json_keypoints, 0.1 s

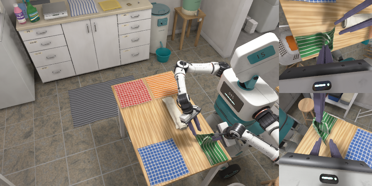R 405 82 903, -28 45 -85, 93 35 -12, 35. L 330 164 907, 0 -37 -93, 0 -93 37, 2. Base. Camera 1000 630 2077, -23 -62 -75, -94 34 1
{"right": {"points": [439.3, 27.2, 1004.1, 379.8, 72.2, 906.1, 430.8, 91.2, 899.2]}, "left": {"points": [330.2, 208.8, 1018.4, 330.1, 153.7, 911.2, 330.2, 174.2, 903.0]}, "base": [0.0, 0.0, 0.000]}

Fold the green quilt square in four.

{"right": {"points": [456.9, 34.4, 1001.9, 387.2, 68.6, 905.6, 439.8, 95.3, 895.6]}, "left": {"points": [330.3, 209.0, 1018.6, 330.2, 154.6, 911.2, 330.2, 173.2, 903.6]}, "base": [-0.2, 0.0, 0.000]}
